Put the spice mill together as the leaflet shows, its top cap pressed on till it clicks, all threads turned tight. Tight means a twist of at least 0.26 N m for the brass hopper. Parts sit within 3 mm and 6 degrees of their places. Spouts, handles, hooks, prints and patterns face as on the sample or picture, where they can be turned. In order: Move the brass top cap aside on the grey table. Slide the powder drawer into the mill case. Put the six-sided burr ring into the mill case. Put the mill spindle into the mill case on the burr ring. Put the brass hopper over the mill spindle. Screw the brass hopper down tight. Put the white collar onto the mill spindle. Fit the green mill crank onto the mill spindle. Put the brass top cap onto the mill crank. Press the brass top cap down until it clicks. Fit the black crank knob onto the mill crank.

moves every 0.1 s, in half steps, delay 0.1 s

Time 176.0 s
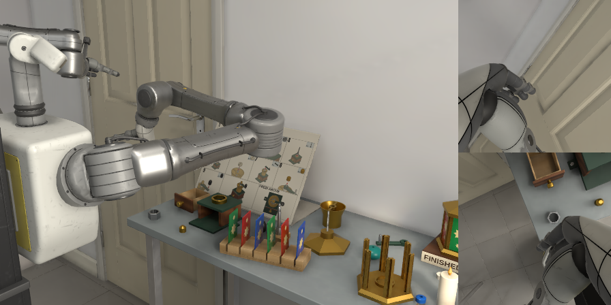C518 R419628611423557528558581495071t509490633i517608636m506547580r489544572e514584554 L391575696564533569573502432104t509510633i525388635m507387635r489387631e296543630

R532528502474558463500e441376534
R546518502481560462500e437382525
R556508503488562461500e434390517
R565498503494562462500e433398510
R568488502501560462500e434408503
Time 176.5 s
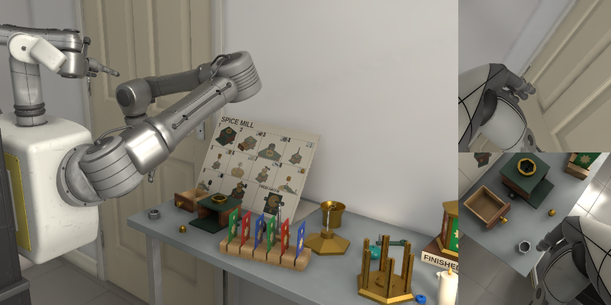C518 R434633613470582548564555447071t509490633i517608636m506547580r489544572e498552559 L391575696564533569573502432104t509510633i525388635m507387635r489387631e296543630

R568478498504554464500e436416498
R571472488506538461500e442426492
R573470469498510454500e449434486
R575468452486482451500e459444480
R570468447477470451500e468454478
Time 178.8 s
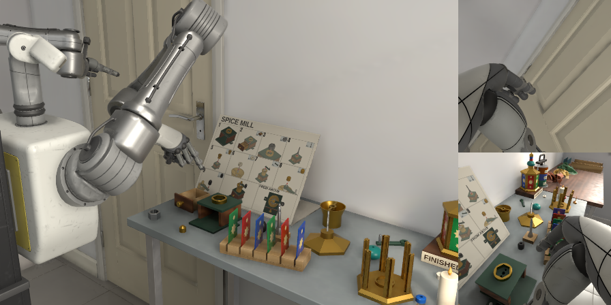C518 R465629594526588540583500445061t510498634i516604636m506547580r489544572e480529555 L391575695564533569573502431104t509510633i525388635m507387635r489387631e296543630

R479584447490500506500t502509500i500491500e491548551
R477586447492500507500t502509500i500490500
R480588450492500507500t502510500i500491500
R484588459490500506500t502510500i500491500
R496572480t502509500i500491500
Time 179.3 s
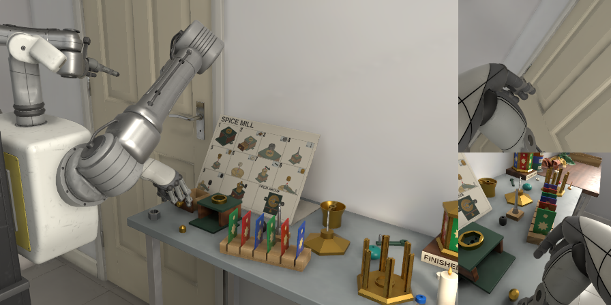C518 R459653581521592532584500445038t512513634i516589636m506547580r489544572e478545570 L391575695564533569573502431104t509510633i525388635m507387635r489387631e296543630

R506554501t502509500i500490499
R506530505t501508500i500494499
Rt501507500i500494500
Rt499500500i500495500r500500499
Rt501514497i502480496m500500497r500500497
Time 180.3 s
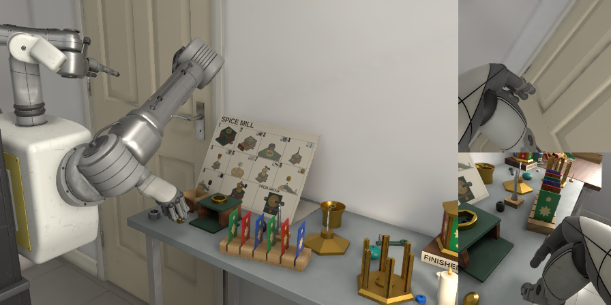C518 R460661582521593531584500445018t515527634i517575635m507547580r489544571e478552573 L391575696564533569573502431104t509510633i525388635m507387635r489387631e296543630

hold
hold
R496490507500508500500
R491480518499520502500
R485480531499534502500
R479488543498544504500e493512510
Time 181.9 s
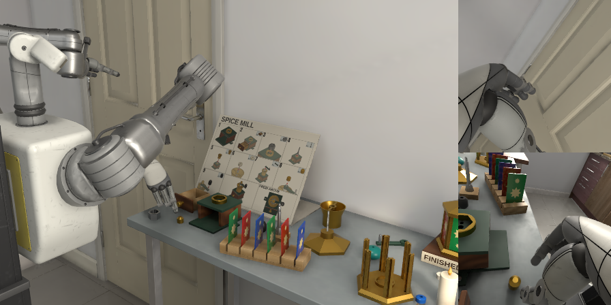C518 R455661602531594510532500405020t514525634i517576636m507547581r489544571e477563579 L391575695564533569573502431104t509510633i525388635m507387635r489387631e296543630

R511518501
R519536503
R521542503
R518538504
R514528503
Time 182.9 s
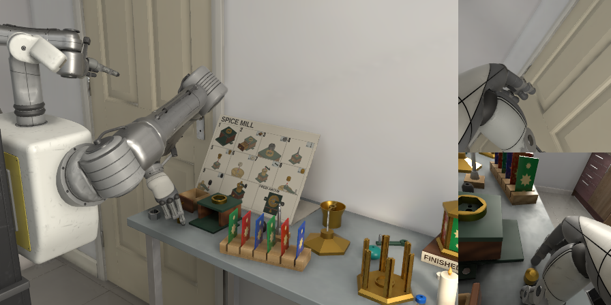C518 R460672603531595511532500405020t514525634i517576636m507547581r489544571e480571580 L391575696564533569573502431104t509510633i525388635m507387635r489387631e296543630

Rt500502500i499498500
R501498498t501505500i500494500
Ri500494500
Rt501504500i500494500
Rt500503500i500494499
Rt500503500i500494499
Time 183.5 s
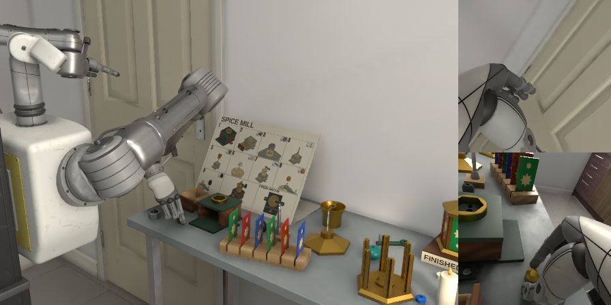C518 R460672603531595511532500405011t515530634i517568636m507547580r489544571e480571580 L391575696564533569573502431104t509510633i525388635m507387635r489387631e296543630

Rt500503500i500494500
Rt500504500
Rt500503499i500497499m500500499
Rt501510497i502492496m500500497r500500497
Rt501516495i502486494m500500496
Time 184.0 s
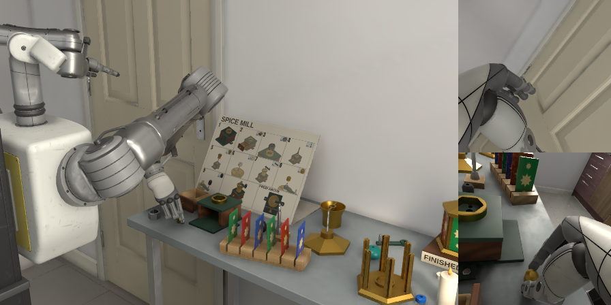C518 R460672603531595511532500405007t516532634i517564635m507547579r489544571e480571580 L391575696564533569573502431104t509510633i525388635m507387635r489387631e296543630

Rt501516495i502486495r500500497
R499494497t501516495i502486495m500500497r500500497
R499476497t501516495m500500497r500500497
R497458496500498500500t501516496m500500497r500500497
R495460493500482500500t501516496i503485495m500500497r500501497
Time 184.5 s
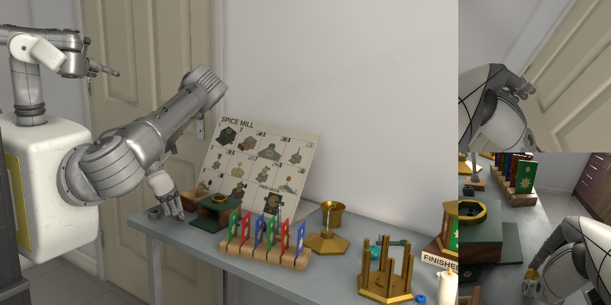C518 R460669603531595511532500405006t516533634i517564635m507547575r489544566e480569580 L391575696564533569573502431104t509510633i525388635m507387635r489387631e296543630

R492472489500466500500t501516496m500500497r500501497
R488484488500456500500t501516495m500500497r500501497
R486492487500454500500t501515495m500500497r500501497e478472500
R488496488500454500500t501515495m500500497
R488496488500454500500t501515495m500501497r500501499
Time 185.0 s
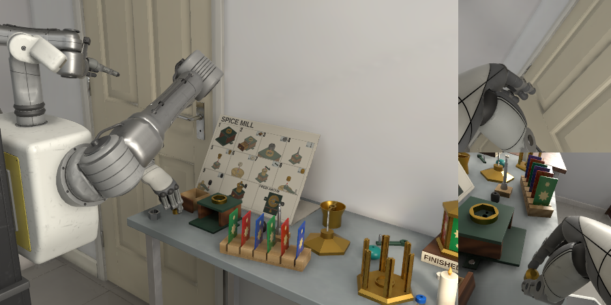C518 R457664601524595522566500425006t516534634i518564635m507547570r489545561e476559578 L391575696564533569573502431104t509510633i525388635m507387635r489387631e296543630

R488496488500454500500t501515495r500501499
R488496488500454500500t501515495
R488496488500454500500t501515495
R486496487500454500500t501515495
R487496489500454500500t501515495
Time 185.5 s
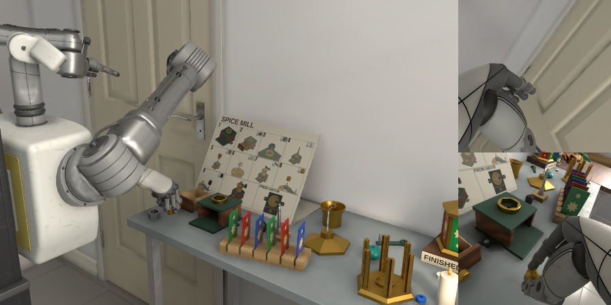C518 R453663599514595529590500457006t516534634i518564635m507548568r489546560e473554577 L391575696564533569573502431104t509510633i525388635m507387635r489387631e296543630

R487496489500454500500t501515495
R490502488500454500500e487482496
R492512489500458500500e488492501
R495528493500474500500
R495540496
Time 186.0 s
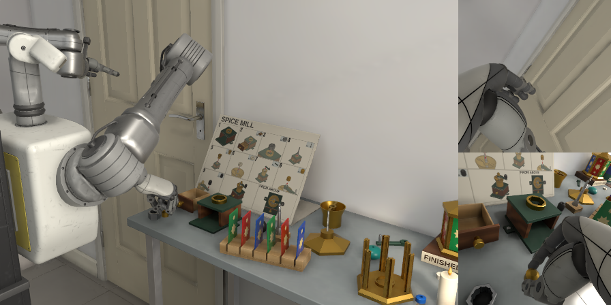C518 R450666597501595532600500497006t516534633i518564635m507548568r489546560e470551577 L391575695564533569573502431104t509510633i525388635m507387635r489387631e296543630

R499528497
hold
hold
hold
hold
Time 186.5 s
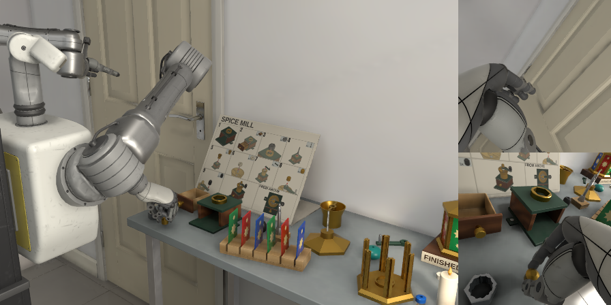C518 R449670597501595532600500497006t516534633i518564635m507548568r489546560e469555579 L391575695564533569573502431104t509510633i525388635m507387635r489387631e296543630

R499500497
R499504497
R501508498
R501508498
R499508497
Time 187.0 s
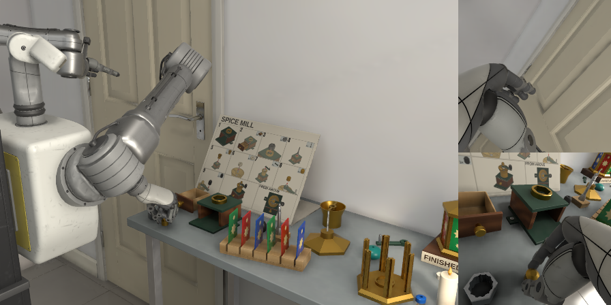C518 R449671597501595532600500497006t516534633i518564635m507548568r489546560e469556580 L391575696564533569573502431104t509510633i525388635m507387635r489387631e296543630

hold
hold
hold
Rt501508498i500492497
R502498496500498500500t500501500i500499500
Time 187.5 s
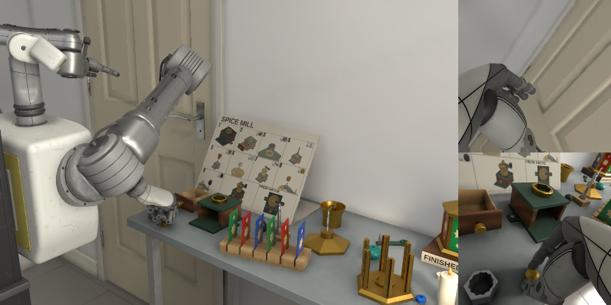C518 R449672597501595532600500497007t516534634i518565635m507548568r489546560e469557580 L391575696564533569573502431104t509510633i525388635m507387635r489387631e296543630

Rt500499500i500501500
hold
Rt500499500i500501500
R499496497
R500474491t499496500i500505500m500500501r500500501
R501452489503504499500t499492500i500510500m500500502r500498505
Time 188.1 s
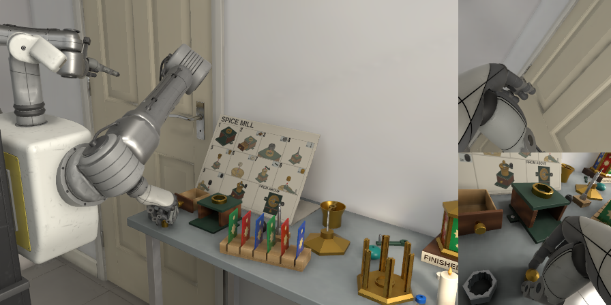C518 R449671597500595532600500498010t515531634i518567635m507548568r489546560e470555579 L391575696564533569573502431104t509510633i525388635m507387635r489387631e296543630

R505444504505516498500t498489500i499513500m500498508r500497507
R510448525508530497500t498488500i499513500m500499509r500497507
R514460549509544495500t498488500i499512500m500499508r500499506
R518474564512552495500t498489500i499511500m500500505r500500504
R519482570513554495500t498489500i499511500
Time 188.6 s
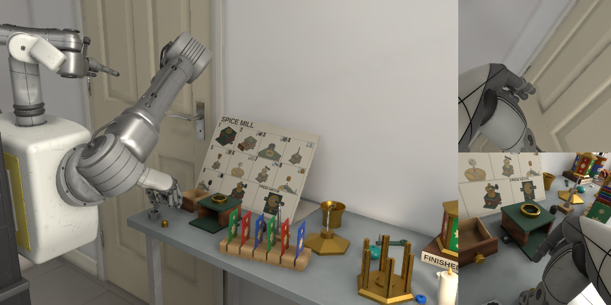C518 R452659604512592536596498472035t513515634i517586636m507547578r489543569e470550576 L391575695564533569573502432104t509510633i525388635m507387635r489387631e296543630

R520482568514552494500t498489500i500511500r500500501e482522518
R520484568514552494500t498489500i500511500r500500501e479526521
R520492563513548495500t498491500i500509500
R524510552509530495500t499496500
R526526537505512498500
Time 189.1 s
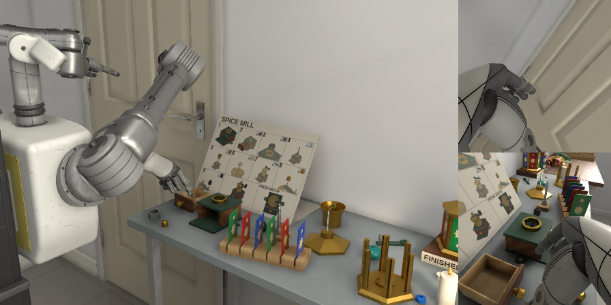C518 R459655623534587535573499431060t510498634i516603636m507547580r489543571e466558581 L391575696564533569573502432104t509510633i525388635m507387635r489387631e296543630

R516520517
hold
hold
R499498497
hold
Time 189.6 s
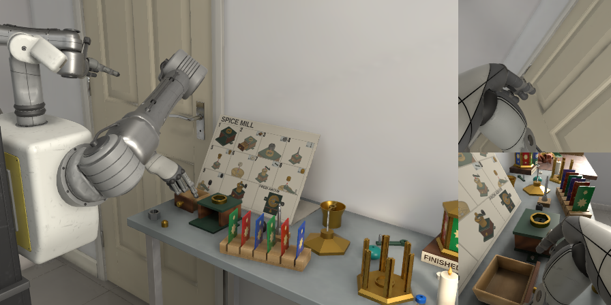C518 R462659626535587536571500429061t510498634i516604636m507547580r489543571e466560582 L391575695564533569573502431104t509510633i525388635m507387635r489387631e296543630

Rt500499500i502501500m500500505
Rt499496500i504504500m499505524
Rt499494500i507507500m498528546
Rt499493499i507507499m498554547
Ri505504499m499557528
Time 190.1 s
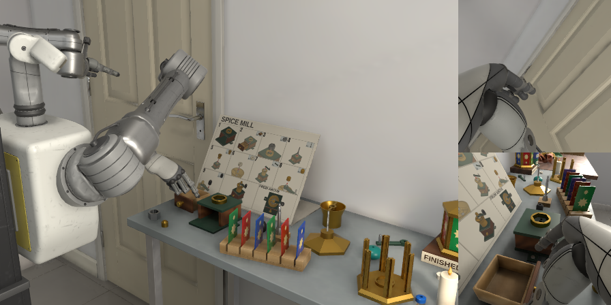C518 R462659627535587536571500430077t509493634i522610635m504561618r489543571e466560582 L391575696564533569573502431104t509510633i525388635m507387635r489387631e296543630

Rm502535507
Rm502517500
Rm502507500
hold
R501500498t501504501i500495501m500497500
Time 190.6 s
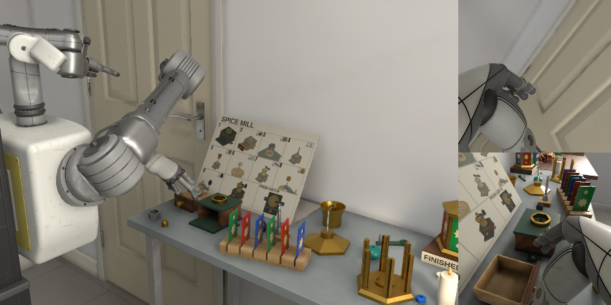C518 R462659627535587536571500430104t509490633i525613635m507612635r489543571e466560582 L391575696564533569573502431104t509510633i525388635m507387635r489387631e296543630

R510514507t501507501i500492501m500495500
R517528515m500495500
R521532517t501504500i501496500m500495500
R519530516t500502500m500498500
R514522511t500508501i500496500m500495500r500500498
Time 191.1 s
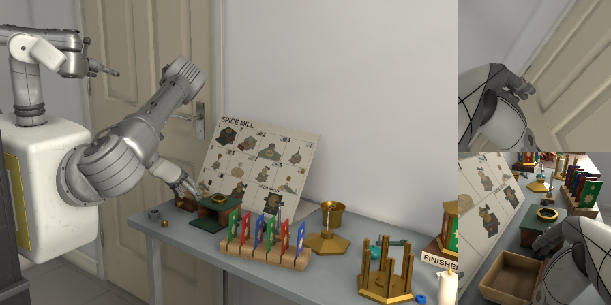C518 R465665630535587535571500429091t510497634i526604636m507606635r489543571e467566584 L391575696564533569573502431104t509510633i525388635m507387635r489387631e296543630

R510514507t500499500i499500500m500499500r500501500
Rt500499499i500501500r500500501
Rr500500501
hold
hold
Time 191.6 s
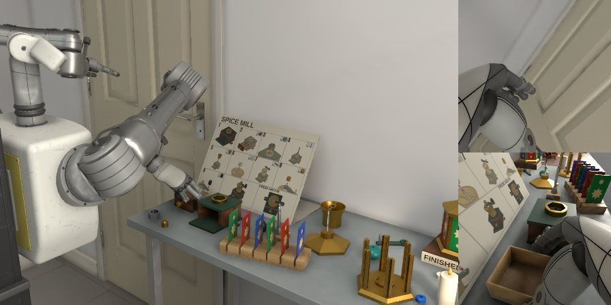C518 R467668632535587536571500430089t510498633i526603636m507604635r489543571e468568585 L391575696564533569573502431104t509510633i525388635m507387635r489387631e296543630

Rt500503500i500499500m500498500
Rt501507501i500495500m500495500
Rm500495500
Rt501506500i500496500m500495500
Ri500495500m500495500
Rt501503500m500495500
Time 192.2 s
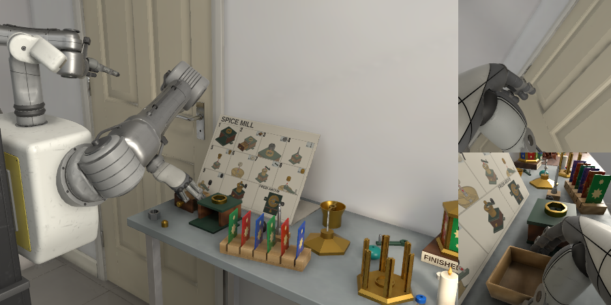C518 R467668632535587536571500430076t511506634i526598636m507598635r489543571e468568585 L391575696564533569573502431104t509510633i525388635m507387635r489387631e296543630

Rt501504500i500495500m500495500
Rt501505500i500495500m500495500
Ri500495500m500495500
Rt500503500i500499500m500499500
Rt501512500i499496500m500496500r500500498
Rt501521499i499492500m500492499r500500497
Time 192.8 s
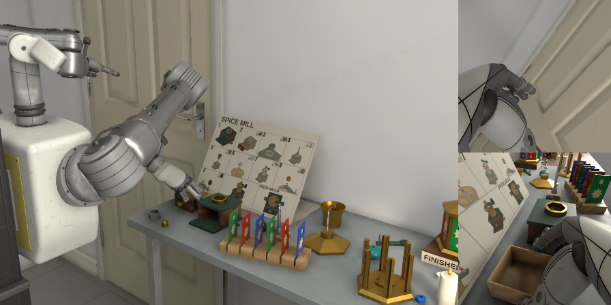C518 R467668632535587536571500430067t512508634i526592635m507592635r489543571e468568585 L391575696564533569573502431104t509510633i525388635m507387635r489387631e296543630

R499494497t501523498i499490500m500490499r500500497
R499474493t501523497i499488499m500488498r500500497
R497452483t501522497r500500497
R488438456t501522497r500500497
R481436429500498500500t501522497r500501497
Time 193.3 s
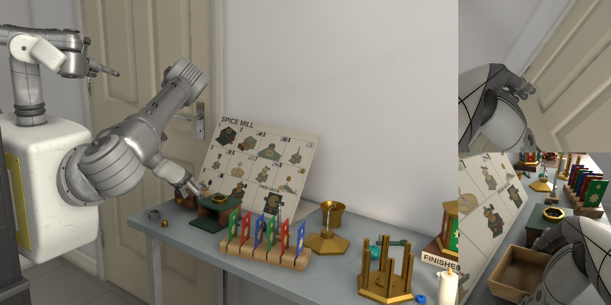C518 R466661629535586536571500430065t512511634i525592635m507592635r489544566e469561582 L391575696564533569573502431104t509510633i525388635m507387635r489387631e296543630

R477442411t501522497r500501497
R477450402500498500500t501522497r500501497e504440469
R485464395498496499500t501522497r500501497
R494476390t501523497
R509492391498498499500t501523497r500501498
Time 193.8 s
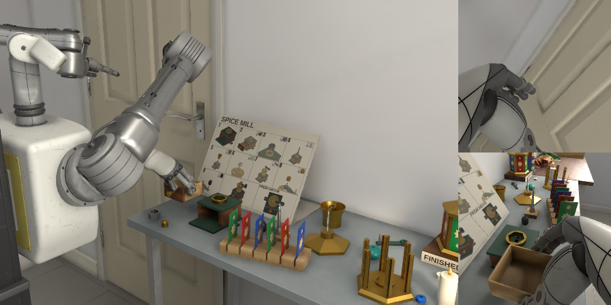C518 R461649607534586538573501432065t512511634i525592635m507592635r489545562e471547574 L391575695564533569573502431104t509510633i525388635m507387635r489387631e296543630

R525510399498498499500t501523497r500501499
R548536425497498501500t501522497
R560556456497498501500t501522497
R545564484t501522497e522544513
R522556500t501523497
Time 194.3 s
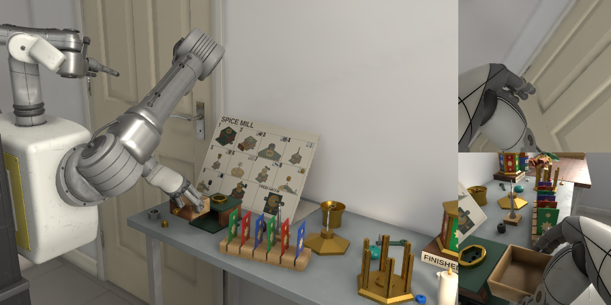C518 R471657586533587538575500434065t512511634i525592635m507592635r489546560e480549571 L391575695564533569573502431104t509510633i525388635m507387635r489387631e296543630

R505532503t501523497
Rt500522497
Rt500522497
Rt500522497
R501500498t500523497
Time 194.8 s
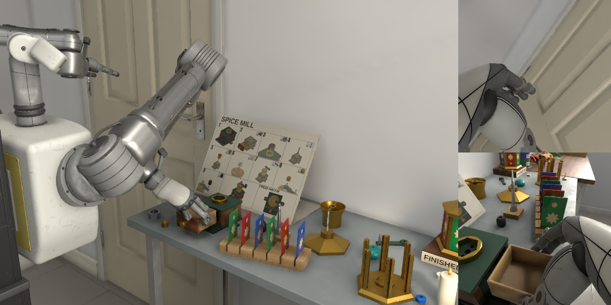C518 R472663586533587537575500434065t512511634i525592635m507592635r489546560e480553573 L391575695564533569573502431104t509510633i525388635m507387635r489387631e296543630

R503510504t500523498i500489500
R505518509t500523498
R509514513t500523497
R514506516t500523497
R518502518t500523497
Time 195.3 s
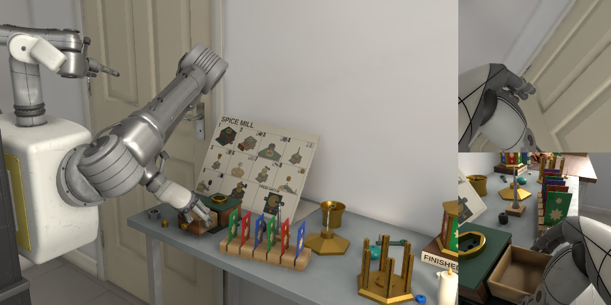C518 R474666589533587537575500434065t512511634i526592636m507592635r489546560e481556573 L391575696564533569573502431104t509510633i525388635m507387635r489387631e296543630

R520500519t500522497
R519500520t500522497
R518500518t500522497
R511500510t500522497
Rt500522497
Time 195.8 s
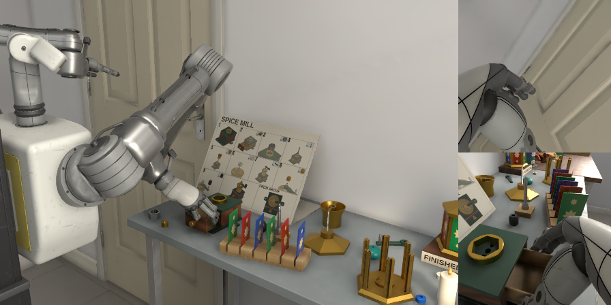C518 R479666595533587537575500434065t512511634i526592636m507592635r489546560e483556572 L391575696564533569573502431104t509510633i525388635m507387635r489387631e296543630

Rt500522497
Rt500522497
Rt500517499i499492500m499491499
Rt500506500i500497500m500497500
Rt500499500i500501500m500501500
hold
Ri500501500m500501500
Rt500499500i500501500m500501500
Rt500497500i500503500m500503500
Rt499493500i500507500m500506500r500499503
Rt499495500m500504500r500498506
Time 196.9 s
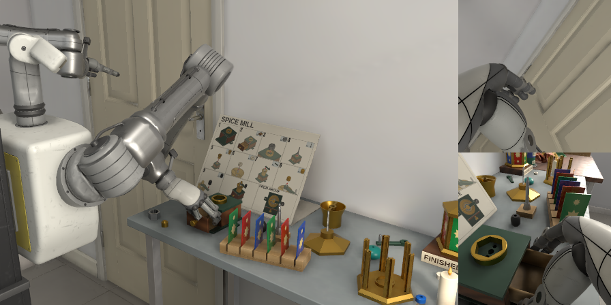C518 R479666595533587537575500434072t511507634i526595636m507596635r489546560e483556572 L391575696564533569573502431104t509510633i525388635m507387635r489387631e296543630

Ri500503500r500497507
Ri499499500r500498507
R499488497
R498474495t500501500r500500503
R495464491
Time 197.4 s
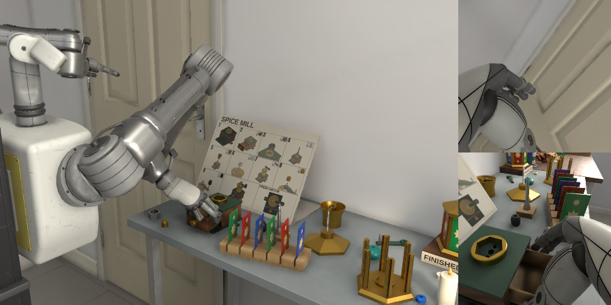C518 R479665595533587537575500434080t511503634i525599636m507599635r489543570e483554571 L391575696564533569573502431104t509510633i525388635m507387635r489387631e296543630

R495462493
R498474495
Rr500500501
hold
hold
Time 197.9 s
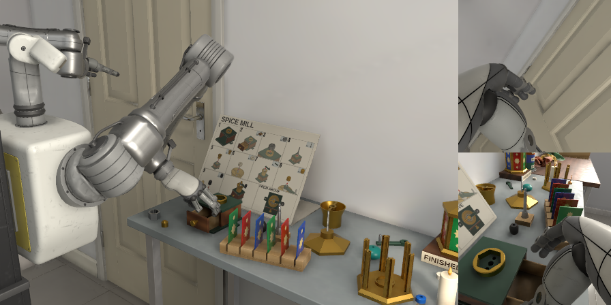C518 R478658594533587537575500434079t511504634i525599636m507599635r489543571e484550569 L391575695564533569573502431104t509510633i525388635m507387635r489387631e296543630

R487498485500506500500t500502500m500498500
R474498472499512502500t501506500i500496500m500495500
R467498464499516502500t501509500i500492500m500492500
R466502461499516502500t502510500i500490500m500490500e484506514
R472514466499514502500t501505500i500490500m500495500
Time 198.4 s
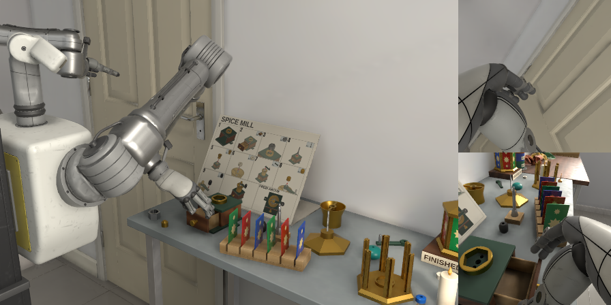C518 R474658589535587534570500428069t512509634i525595636m507594635r489543572e482550570 L391575695564533569573502431104t509510633i525388635m507387635r489387631e296543630

R478528476500512500500t501504500i500496500m500495500
R489538486t500500501i501500500m500499500
R498540495t500506500i500498500m500496499r500500499
R512524508t500501500i500498500m500498500r500501500
R523508522t500504500i500497500m500497500
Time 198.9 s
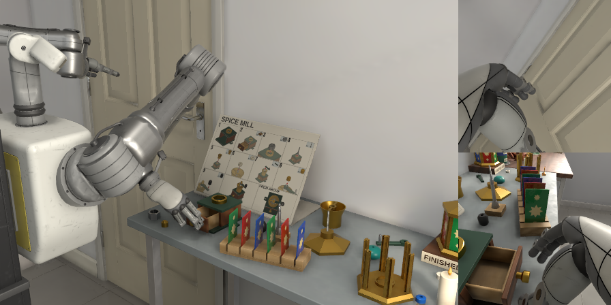C518 R469667584538587531564500423052t513517634i526586636m507586635r489543571e479558576 L391575696564533569573502431104t509510633i525388635m507387635r489387631e296543630

R528498529t500499500i500500499m500500501
R528498529t500499500m500501500
R527498527i500501500r500499500
R525498526500500500500
R521498521
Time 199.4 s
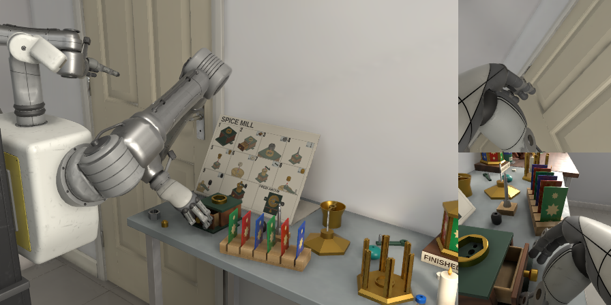C518 R477667592538587531564500423052t513517634i526586635m507585635r489543572e483558574 L391575696564533569573502431104t509510633i525388635m507387635r489387631e296543630

R515498514
R508498506
hold
hold
hold
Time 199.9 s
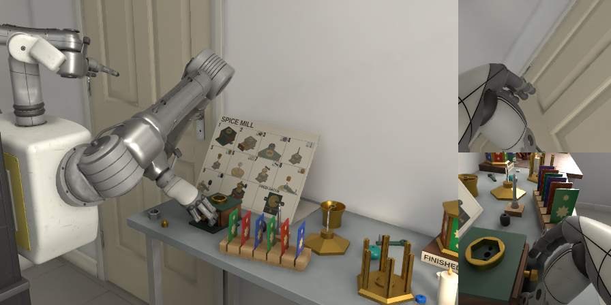C518 R479667595537588531564500423053t513517634i525586635m507586635r489543572e484559573 L391575695564533569573502431104t509510633i525388635m507387635r489387631e296543630

R496488494
R489474486t500499500
R485456481
R485442481
R488440483e494452475
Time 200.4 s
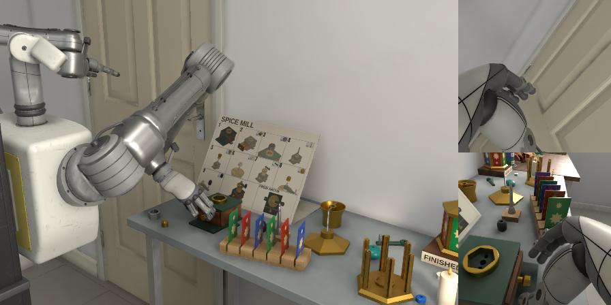C518 R476659592538587531564500423053t513516634i526586635m507586635r489543572e484552570 L391575696564533569573502431104t509510633i525388635m507387635r489387631e296543630

R493448488e495458478
R496470494
hold
hold
hold
